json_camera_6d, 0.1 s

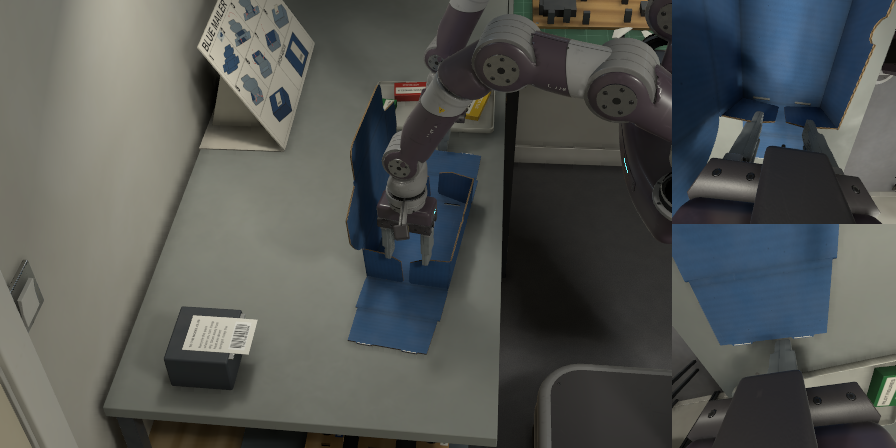R 229 -174 2074, 8 73 68, -97 -10 22, 0. L 129 51 1739, 7 73 68, 94 17 -29, 57. Base. Camera 1321, -7 -73 -68
{"right": {"position": [0.229, -0.174, 2.074], "rotation": [-0.227, 0.672, -0.704, -0.971, -0.100, 0.218], "gripper": 0.000}, "left": {"position": [0.129, 0.051, 1.739], "rotation": [0.327, -0.661, 0.675, 0.942, 0.174, -0.285], "gripper": 0.057}, "base": [0.000, 0.000, 0.000]}

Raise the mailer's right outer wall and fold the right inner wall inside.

{"right": {"position": [0.229, -0.170, 2.077], "rotation": [-0.231, 0.671, -0.705, -0.970, -0.101, 0.222], "gripper": 0.000}, "left": {"position": [0.133, 0.059, 1.745], "rotation": [0.325, -0.663, 0.675, 0.942, 0.160, -0.297], "gripper": 0.059}, "base": [0.000, 0.000, 0.000]}
